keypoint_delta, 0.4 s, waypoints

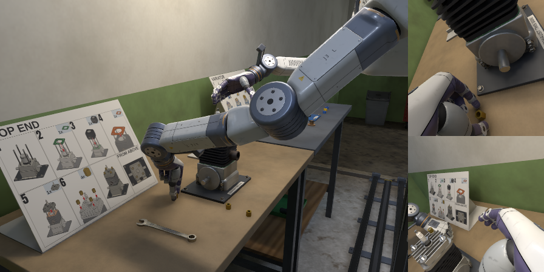R 101 217 1153, -15 57 -81, -98 0 19, 96, tips 15 -20 119, 21 114 120, 4 115 121, -13 115 118, -28 112 97. L -86 452 901, 0 100 0, -17 0 -99, 13, tips 15 -27 125, 15 -66 126, 7 -43 75, -10 -40 66, -22 -39 59. Base. Camera 469, 0 29 96, 100 0 0

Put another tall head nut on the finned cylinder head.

R500500500t501500500i500500499m500500500l500500500 L500500500502499509498500490t499493500i500506500m500500500r500500500l500500500 B500500500
